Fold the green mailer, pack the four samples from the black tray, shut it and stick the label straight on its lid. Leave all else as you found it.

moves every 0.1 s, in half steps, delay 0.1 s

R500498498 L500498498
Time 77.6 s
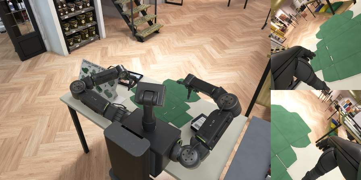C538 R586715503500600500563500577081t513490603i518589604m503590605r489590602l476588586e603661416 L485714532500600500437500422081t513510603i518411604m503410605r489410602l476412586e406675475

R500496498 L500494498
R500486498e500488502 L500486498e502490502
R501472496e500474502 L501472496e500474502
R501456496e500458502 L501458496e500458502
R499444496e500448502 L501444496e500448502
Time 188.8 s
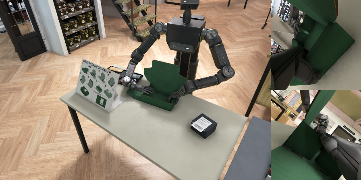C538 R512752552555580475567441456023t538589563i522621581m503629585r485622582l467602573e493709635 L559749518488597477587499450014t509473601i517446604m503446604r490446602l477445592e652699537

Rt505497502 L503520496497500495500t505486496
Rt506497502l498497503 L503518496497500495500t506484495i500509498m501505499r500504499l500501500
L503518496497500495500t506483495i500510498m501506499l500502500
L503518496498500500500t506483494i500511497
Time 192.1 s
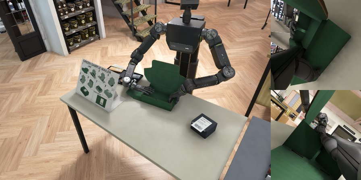C538 R512753552555580476567441455022t539590561i522621581m503629585r485622582l466602572e493709635 L560749517490594468586492450006t511467602i517448604m503448604r490449601l477448591e653699538

Rt506495505 Lm501509497
Rt506496505 L498506500506500503500t505472483
L498506500507500509500
Rt504496504l497495505 L500506498510500514500
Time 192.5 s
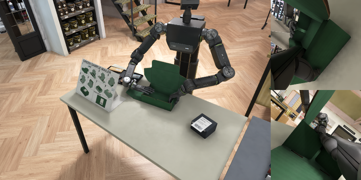C538 R512753552555580476567441455023t539589562i522621581m503629585r485622582l467603571e493709635 L560749517491595469586492450005t510466602i517448604m504448605r490449601l477448591e653699538

Rt504496504 L500504498511498516500
L498504498511498518500
Rt505496504 L498504498511498518500l501502500
L498502498
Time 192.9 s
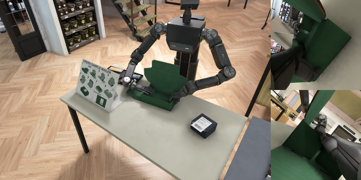C538 R512753552555580476567441456023t539589562i522621581m503629585r485622582l467603572e493709635 L560749517483595474586502450005t510465601i517448604m504448605r490448602l476448592e655700539

L498502500505500507500
Rt504496504 L496502499
hold
Rt505496504
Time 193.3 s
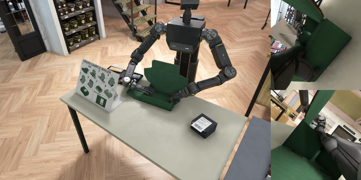C538 R512753552555580476567441456023t539589562i522621581m503629585r485622582l467603572e493709635 L560749517478595477586508450004t510465601i517449604m504448605r490448602l477447592e656700540

Rt504497504 Lt505473485l500504499
hold
Rt503497504 L496504501492500501500
L496506501484498499500
L498506502476498500500
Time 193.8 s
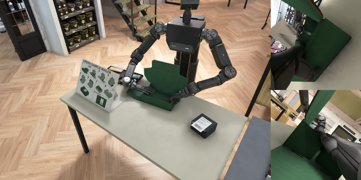C538 R512753552555580476567441456023t539590562i522621581m503629585r485622582l466603572e493709635 L560750517477594475586507450004t509465601i517449604m504448605r490448602l476447592e656700540

L497508504470498499500
L498510502468500499500
L498510502468500499500t504474484r500504499l502504499
Rl498496504 L498510502476500500500
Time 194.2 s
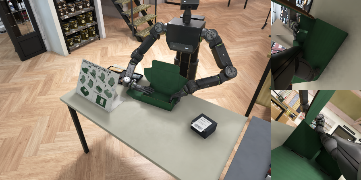C538 R512753552555580476567441456023t538590562i522621581m503629585r485622582l466603572e493709635 L561750517478589461586499450004t509465601i517449604m504448605r490448602l476448592e658701541

hold
hold
Rl498496504
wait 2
L498512500t502479489i501511496m500507497l502502499
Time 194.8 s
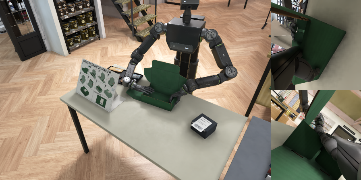C538 R512753552555580476567441456023t538590562i522621581m503629585r485622582l467602572e493709635 L561750517478587455586496450004t509465601i518448604m504448605r489448602l477449592e659701542

Rt503497504l498496504 L498518500t500485493i501508498m500505498r500503500l502501499
L498524500t499488495i501506498m500504498r500502500
L498528500t499491496i500504499m500503498l501500500
Rl498496505 L498530500t505492498i499503499r501504499l500499500
L500532498t505493498m500502499
Rt504496504l498495505 L500534498t505494499i499502500
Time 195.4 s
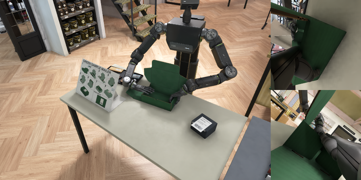C538 R512752552555580476567441456023t537590562i522621581m503629585r485622582l466604571e493708635 L560750517478587455587496450005t509467602i518449604m504448604r490449603l478449591e659701542

Rl499495505 Lt504495499i500501500r500503499
Rl499494506 Ll500499500
Rt506497503l498494506 L500534498t504495499
Rt506498502 Lm500501500r500502499
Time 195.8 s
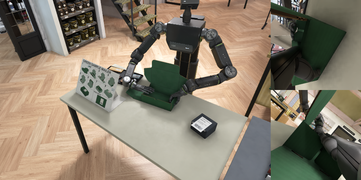C538 R512752552554580475567440456023t536589563i522621581m503629585r485622582l467603572e493709636 L560750517478587455587496450006t509467602i517449604m504449604r489450603l477448591e659702542

R500526500t507497502 L500534498
Rt506498502 Lt504496499l500499500
Rt506498501l497495504
Li500499500
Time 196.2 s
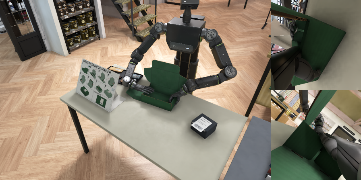C538 R512752552554580475567441456023t538589564i522621581m503629585r485622582l467603572e493709636 L560750517478587455587496450006t509468602i517449604m504449605r489450602l477447591e658702542

Rt504498501
Rt506497501l497496504
Rt507497501 Ll500499500
Rt508497501 Li500501500
Rl497496504 Lt504497500i500500501
L503534496
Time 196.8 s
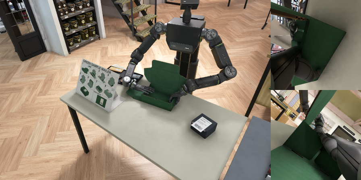C538 R512752552554580475567441456023t537590562i522621581m503629585r485622582l467604571e493709636 L560750517479587455587496450007t509468602i517448604m504449604r489450602l477446591e658702542

Rt509496502l497495504 Lt504498500i500499500m499500500l500499500
Rl497495504 L503536496
Rl497495504 Lt503498500m500499500r500501500
Rl497495504 Lm500501500
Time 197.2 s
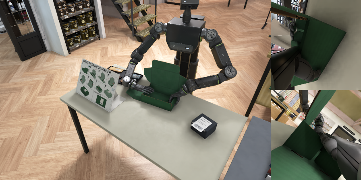C538 R512752552554580475567441456023t538589562i522621581m503629585r485622582l467604571e493709636 L560751517479587456587496450008t510469603i517448604m503449604r489450602l477445591e658702542

Rl497495503 L503534496
Rl497494504 Lm500501500
Rl497495503 L503536496
Rl497495502
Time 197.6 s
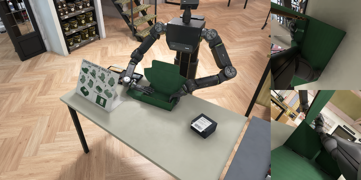C538 R512753552555580476567441455022t538590561i522621581m503629585r485622582l466601573e493709635 L560751517479587456587496450008t510469603i517447604m503449605r489450602l477445591e658702542

Rl498497502
R502522498l499498501
R502524498t508495504l499498502
Rl500499501
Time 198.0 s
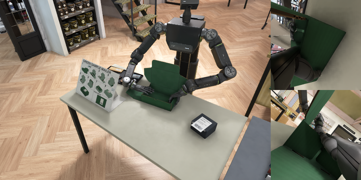C538 R512753552555580477567441455022t538590561i522621581m503629585r485622582l466600572e493709635 L560751517479587456587496450009t510469603i517447604m503449605r489450602l477445591e658702542

Rt508495505l499498503
Rt507495505l499499502
Rt508495505l499498503
Rt506495506l499498503
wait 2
Rl498497504
L503534496
Rt506495506l498496505
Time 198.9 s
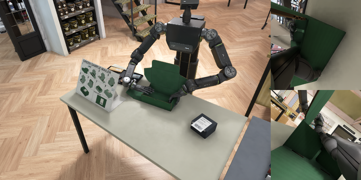C538 R512753552555580477567441455022t539590561i522621581m503629585r485622582l467602571e493709635 L560751517479587456587496450009t510469603i517447604m503449605r489450602l477445591e658702542

Rl498496504
Rt506494505l498496504
Rt504495505l498497503
hold
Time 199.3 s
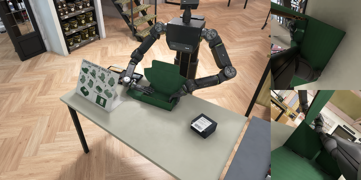C538 R512753552555580476567441455023t540590562i522621581m503629585r485622582l467602572e493709635 L560751517479587456587496450009t510469603i517447604m503449605r489450602l477445591e658702542

hold
Lt504490497i500504499m500502499r501502499
L503532494t505478490i500511497m500505498r501504499
L503530494t507467481i500516493m501509496r501505498l500501500
hold
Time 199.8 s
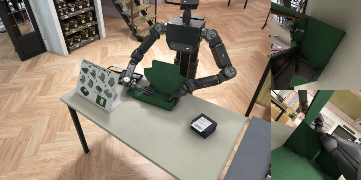C538 R512753552555580476567441455023t538590562i522621581m503629585r485622582l467603572e493709635 L560751517479587456587496450007t510469603i517449604m503450604r490451602l477445591e658702542

Rt507495505l499497503 Li499514494r500505498
Ll500501500
hold
Rl498497503 Ll500501500
Rt507494505 Ll500501500
R499506496502500500500l498497504 L503530496
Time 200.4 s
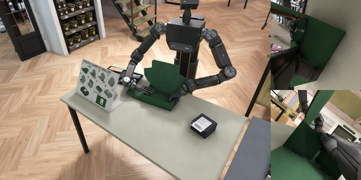C538 R512753552555580477567441455023t539589562i522621581m503629585r485622582l467602572e493709635 L560751517480587456587495451004t511467603i518451604m504451604r489451602l477446591e658702542

R500510498l498496504
R500506500e491492505
R500494502t507496504e484486510
R495474503502502500500t506496504e477482518
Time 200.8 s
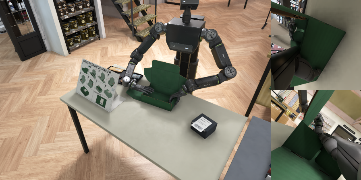C538 R512752552555580477567441455025t539587565i522621581m503629585r485622582l467600575e493708635 L560751517480587456587495451004t511467603i518451604m504451604r489451602l477447591e658702542

R487456504500504502500t506497502e475480528 L503528496
R472444508497510504500t505499498l500501499e471476542
R449444514493518507500t502502496l501504497
R428450520490524511500
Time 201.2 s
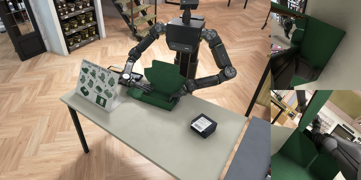C538 R509745553553581475566442453028t546584567i522621581m503629585r485622582l465599575e489705639 L560751517479587456587495450004t511467603i518451604m504451604r489451602l477447591e658702542

R408456527485532516500t500502497l501503497
R398462529485536518500t500502498
R391464532485538520500
R391466530485536518500e480466572
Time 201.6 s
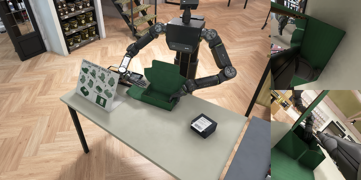C538 R495738557541583461562444446025t547587563i523621581m503629585r485622582l466603572e484701650 L560751517479587456587495450004t511467603i518451604m504451604r489451602l477447591e658702542

R396468529485534518500
R411472526487530516500
R430478519490524512500
R453486512492518509500
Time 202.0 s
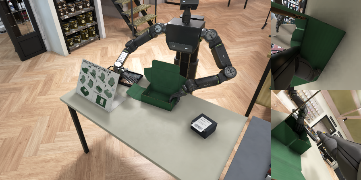C538 R479733562525582449557445439025t547587563i523621581m503629585r485622582l466603572e481696661 L560751517479587456587495450004t511467603i518451603m504451604r489451602l477447591e658702542

hold
R488498500
hold
hold
